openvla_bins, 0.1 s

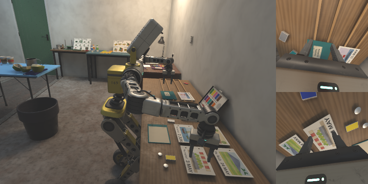R 272 284 714, -4 93 38, -95 -16 29, 65. L 285 -90 1566, -3 92 38, 100 5 -3, 60. Base. Camera 596, 4 -92 -38

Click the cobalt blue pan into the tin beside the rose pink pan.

123 135 110 128 131 129 150 128 128 128 128 128 128 138 128 128 128
